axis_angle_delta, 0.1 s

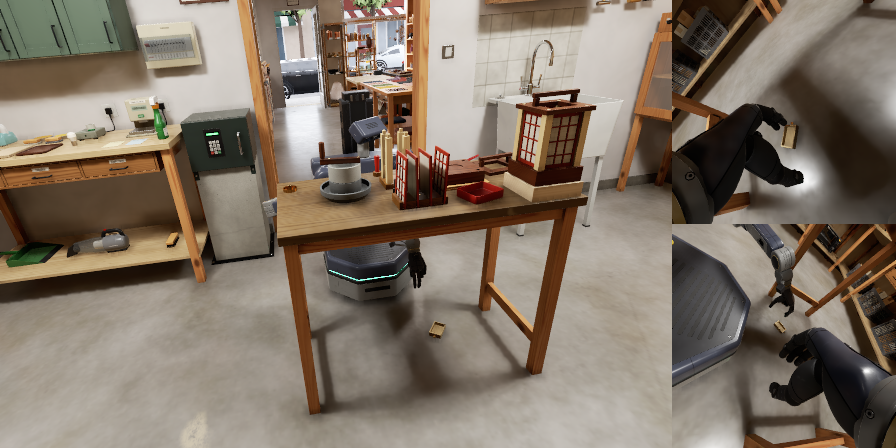R 286 -221 449, 0 1 -100, 31 95 1, 43, tips 15 18 124, 21 76 125, 4 77 125, -12 77 122, -27 79 109. L 393 154 224, 0 2 -100, -100 6 0, 80, tips 15 1 125, 23 -94 126, 6 -94 126, -10 -40 66, -21 -39 59. Base. Camera 1882 -362 1303, -90 9 -43, 14 99 -8

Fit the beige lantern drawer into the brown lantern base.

right position: 0.0 0.0 0.0; gripper: 4.3; thumb: 0.0 0.0 0.0; index: 0.0 0.0 0.0; middle: 0.0 0.0 0.0; ring: 0.0 0.0 0.0; little: 0.0 0.0 0.0
left position: 3.1 1.0 -2.4; rotation: 0.03 0.00 1.00 16.1; gripper: 8.0; thumb: 0.0 0.0 0.0; index: 0.0 0.0 0.0; ring: 0.0 0.0 -0.1; little: -0.1 0.0 0.0
base: 0.0 0.0 0.0
